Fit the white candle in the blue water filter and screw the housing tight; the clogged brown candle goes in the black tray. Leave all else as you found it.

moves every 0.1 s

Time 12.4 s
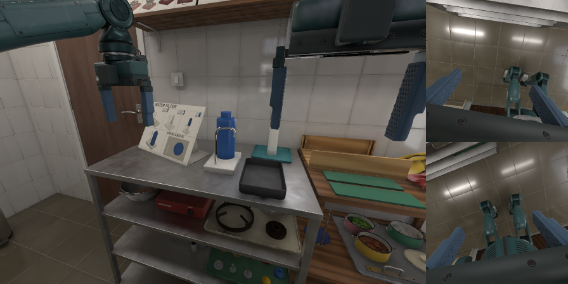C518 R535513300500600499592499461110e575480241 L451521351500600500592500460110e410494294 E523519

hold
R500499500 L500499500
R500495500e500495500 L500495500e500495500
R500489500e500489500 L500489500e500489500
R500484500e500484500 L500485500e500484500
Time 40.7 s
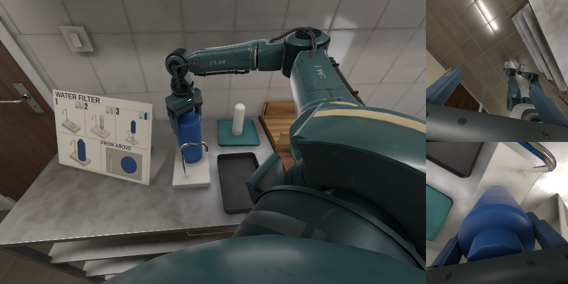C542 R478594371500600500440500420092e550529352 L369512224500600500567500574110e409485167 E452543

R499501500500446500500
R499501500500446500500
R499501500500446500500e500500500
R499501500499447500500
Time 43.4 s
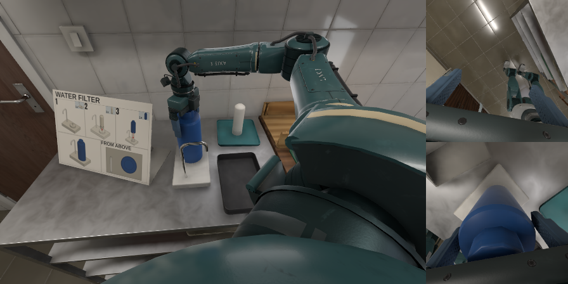C542 R478593371500600500545500589106e551531352 L369512224500600500567500574110e409485167 E452543

R500500500500503500500
R500500500500522499500
R500500500500544499500
R500500500500555500500
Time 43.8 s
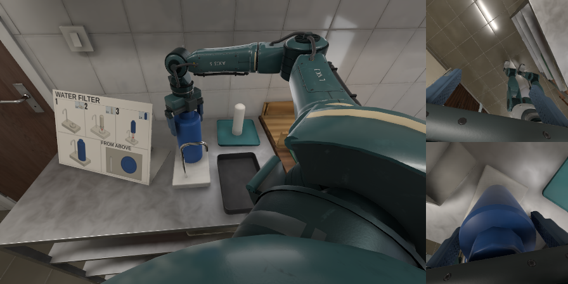C542 R478593371500600500579500562106e550531352 L369512224500600500567500574110e409485167 E452543

R501500500500558500500e499498500
R501500500500557500500
R500500500500557500500
R500500500500557500500e499497500
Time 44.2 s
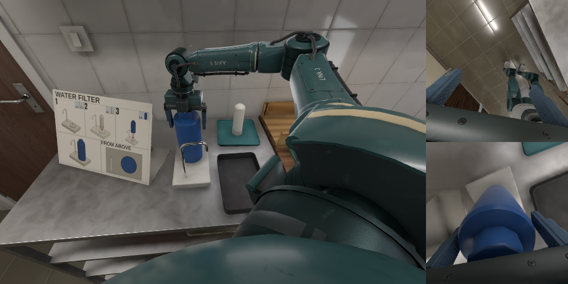C542 R478593371500600500600500491106e551531352 L369512224500600500567500574110e409485167 E452543

R500500500500557500500
R499500500500557500500
R500500500500557500500
R500500500501558500500e499498500
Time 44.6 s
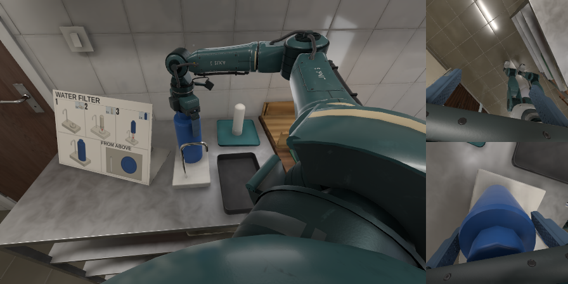C542 R478593371500600499548499412106e551530352 L369512224500600500567500574110e409485167 E452543

R500500500501556500500
R500499500500556500500
R501500500500557500500e498497500
R500501500500557500500
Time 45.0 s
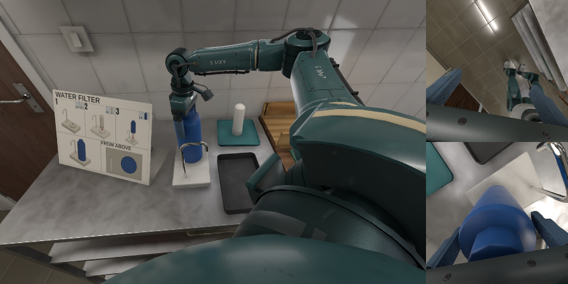C542 R478593371500600500465500406106e550529352 L369512224500600500567500574110e409485167 E452543

R500500500500557500500
R500500500500557500500
R500500500500557500500e498497500
R500500500500557500500
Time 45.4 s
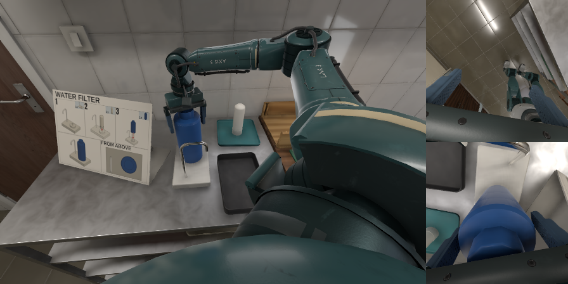C542 R478593371500600499410500455106e550529352 L369512224500600500567500574110e409485167 E452543

R500500500500555500500
R500500500500544499500
R500500500500529499460
R499500500500514500460
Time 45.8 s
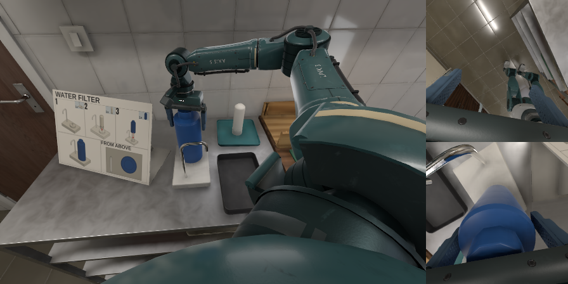C542 R478593371500600499402500522100e550528352 L369512224500600500567500574110e409485167 E452543

R500500500500504500460
R500500500500500500460
R500500500500500500490
R500500500500500500490
R500500500500497500490
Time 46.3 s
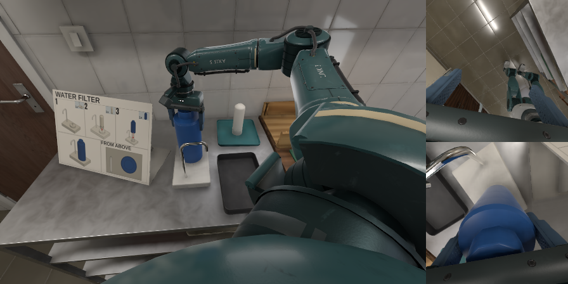C542 R478593371500600499403500523091e550528352 L369512224500600500567500574110e409485167 E452543

R500500500500479500500e499498500
R500501500500459500500
R500501500500449501500
R500501500500446501500
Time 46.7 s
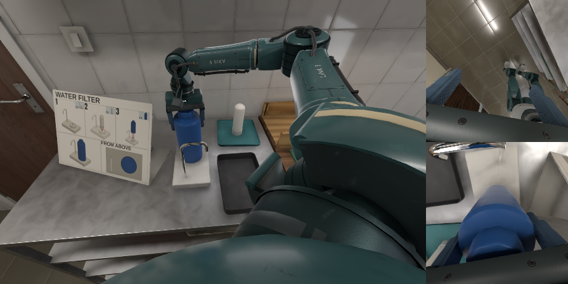C542 R478593371500600500402500482091e550529352 L369512224500600500567500574110e409485167 E452543

R500501500500447501500e500500500
R500501500499447501500
R500501500499446501500
R500501500499446500500
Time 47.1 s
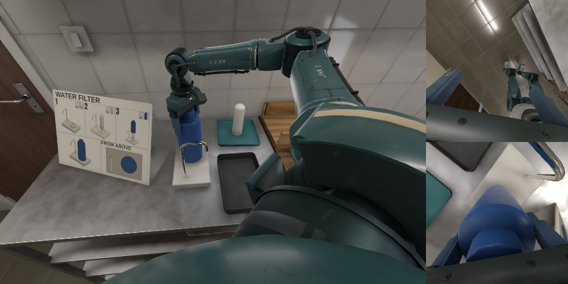C542 R478593371500600500455500411091e550529352 L369512224500600500567500574110e409485167 E452543

R500501500499447500500e500500500
R500501500499447500500
R500501500499447500500
R500501500499446500500
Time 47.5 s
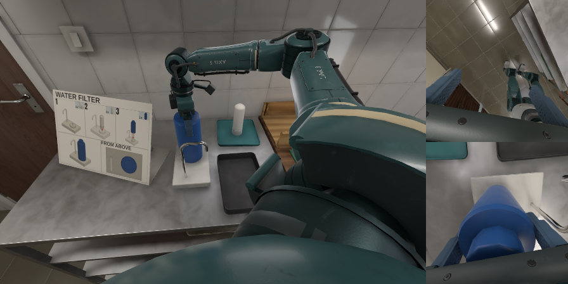C542 R478593371500600501523501403091e551530352 L369512224500600500567500574110e409485167 E452543

R500501500499446500500
R500501500499446500500e499499500
R500501500499447499500
R500501500499447499500
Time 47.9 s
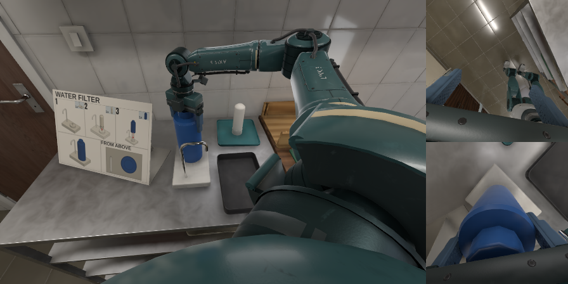C542 R478593371499600500591501459091e551530352 L369512224500600500567500574110e409485167 E452543

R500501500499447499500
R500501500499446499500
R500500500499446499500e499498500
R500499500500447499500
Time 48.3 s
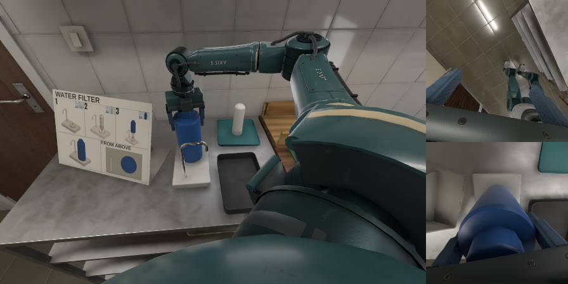C542 R478593371499600500593501538091e551531352 L369512224500600500567500574110e409485167 E452543

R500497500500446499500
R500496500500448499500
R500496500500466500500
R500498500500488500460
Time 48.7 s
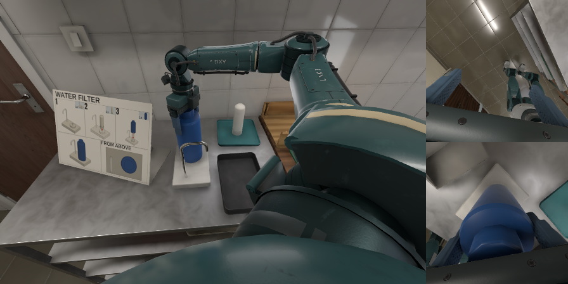C542 R478592371500600499547500588092e551531352 L369512224500600500567500574110e409485167 E452543

R500499500500498500460
R500500500500500500460
hold
hold
hold
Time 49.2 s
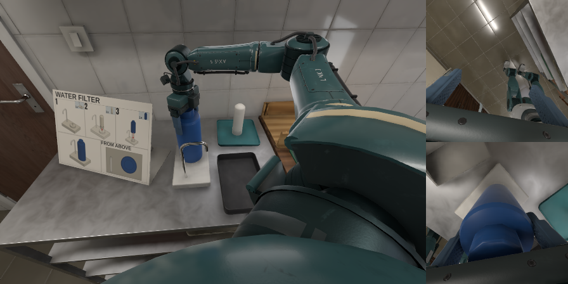C542 R478591371500600499545500589092e551531352 L369512224500600500567500574110e409485167 E452543

R499493500
R499483500
R499468501
R500456500e499485498
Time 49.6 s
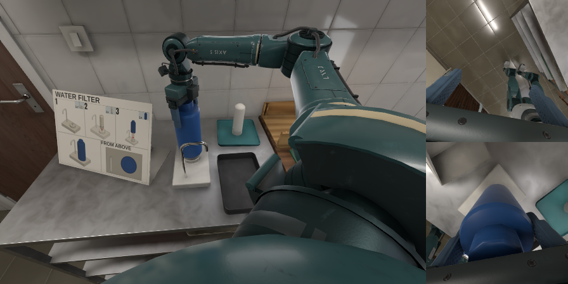C542 R478585371500600499546501589092e551529352 L369512224500600500567500574110e409485167 E452543

R500447500e498480497
R500445500e496480497
R499443500
R499444500500501500500
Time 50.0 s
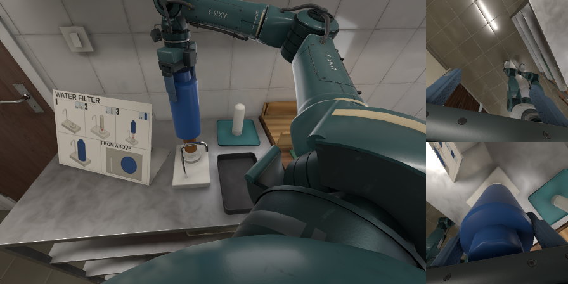C542 R478558371500600499546501589092e549521351 L369512224500600500567500574110e409485167 E452543

R497452497500503500500
R494462492500504500500
R487476481501501500500
R480488470501497500500e488489497
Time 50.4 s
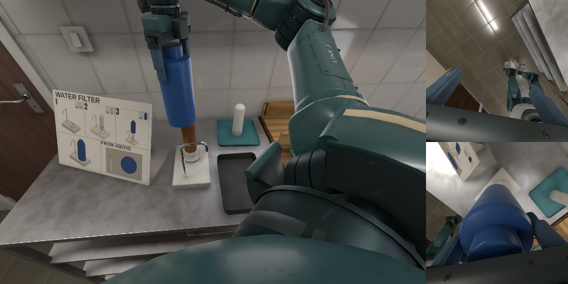C542 R474544365500600500548500588092e544515350 L369512224500600500567500574110e409485167 E452543

R475496461500497500500e484489497
R471499455e481489497
R469501452
R470504453
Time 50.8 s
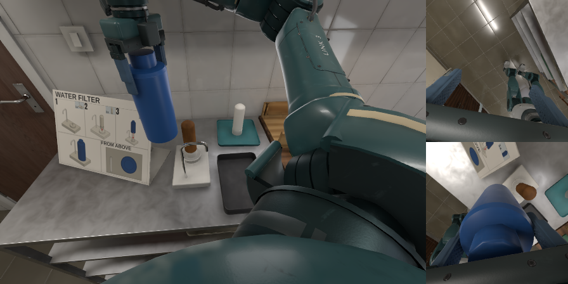C542 R464544348500600500546500589092e536510349 L369512224500600500567500574110e409485167 E452543

R472514456
R474525460
R479536468e480505500
R484544475e483509501
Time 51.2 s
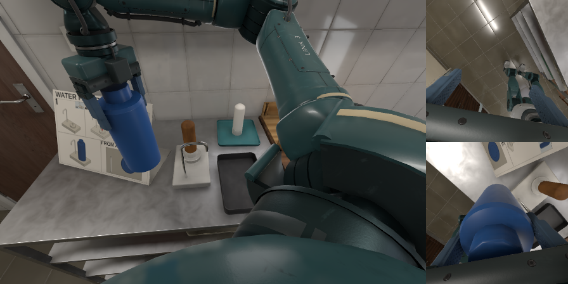C542 R452557330500600500546500589092e525510348 L369512224500600500567500574110e409485167 E452543

R489550482e487514503
R492554487
R495554491
R498553494500499500500
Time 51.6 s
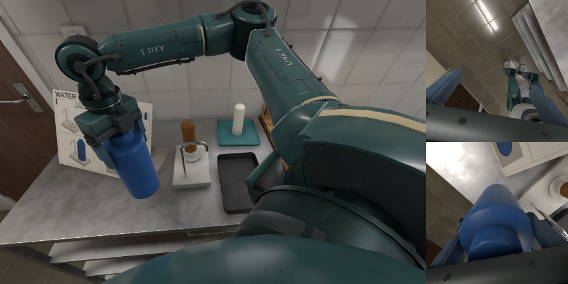C542 R448577325500600500546500589092e519518350 L369512224500600500567500574110e409485167 E452543

R499552497
R500547499e494519503
R501533500e495512501
R501520500
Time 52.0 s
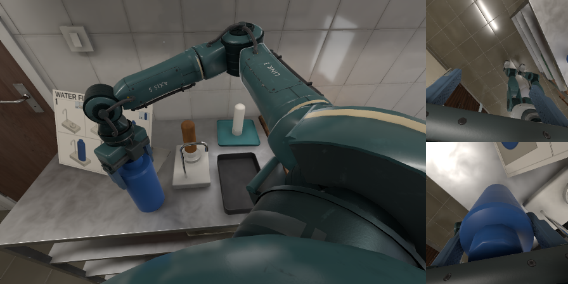C542 R448598324500600500545500589092e516526351 L369512224500600500567500574110e409485167 E452543

R500509500
R500502500
hold
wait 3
R500500500
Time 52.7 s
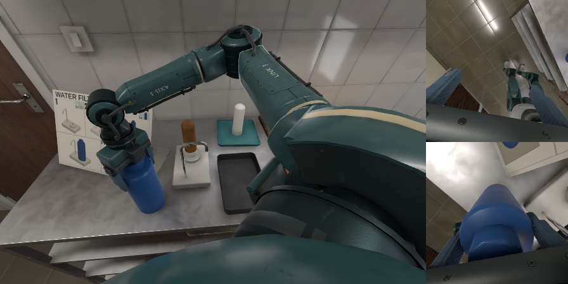C542 R448600324500600500545500589092e516528351 L369512224500600500567500574110e409485167 E452543

R500501500
R500503500
R500504500
R500505500
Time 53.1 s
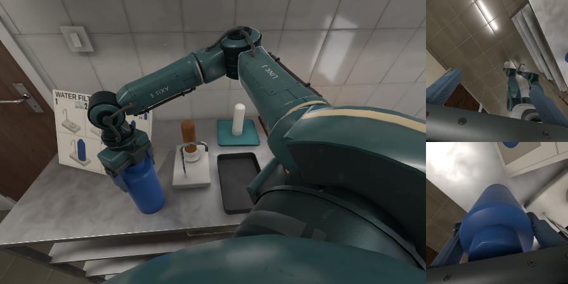C542 R448601324500600500546500589092e516528351 L369512224500600500567500574110e409485167 E452543

R500505500
R500499500
hold
hold
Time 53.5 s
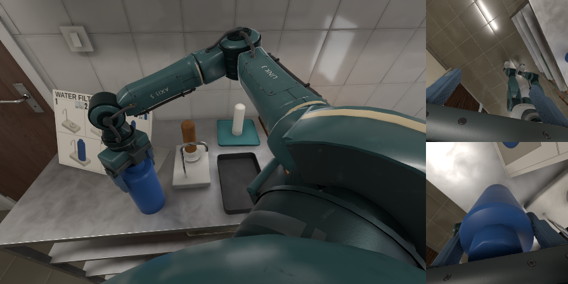C542 R448601324500600500545500589092e516529351 L369512224500600500567500574110e409485167 E452543

hold
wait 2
R500500499500500500518
hold
hold
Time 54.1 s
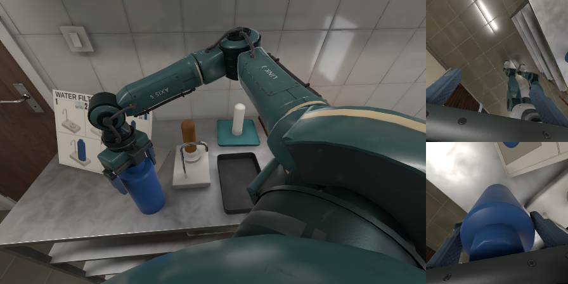C542 R448601324500600500546500589103e516529351 L369512224500600500567500574110e409485167 E452543

hold
R501499500
R501494500
R500487500
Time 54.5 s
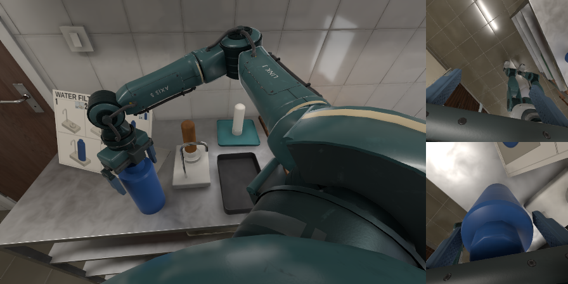C542 R448600324500600500546500589110e516528351 L369512224500600500567500574110e409485167 E452543

R499474501
R499461501
R501454503
R504454506
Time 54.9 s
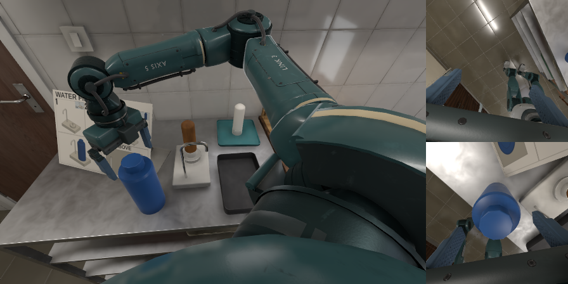C542 R448582325500600500545500589110e518522351 L369512224500600500567500574110e409485167 E452543

R509465514e515485499
R514477524500500500491
R521492534
R525503540500500500484
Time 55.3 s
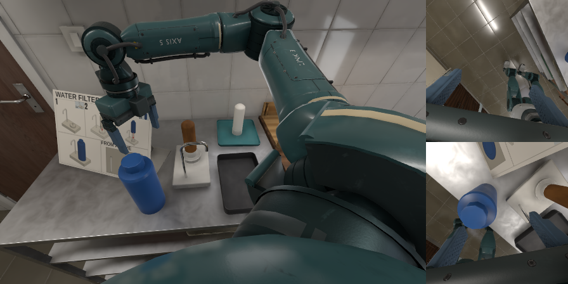C542 R456574337500600500545500589097e528519351 L369512224500600500567500574110e409485167 E452543

R528510544
R528511545500500499495e531511503
R528511545e527509501
R528511545e525510500
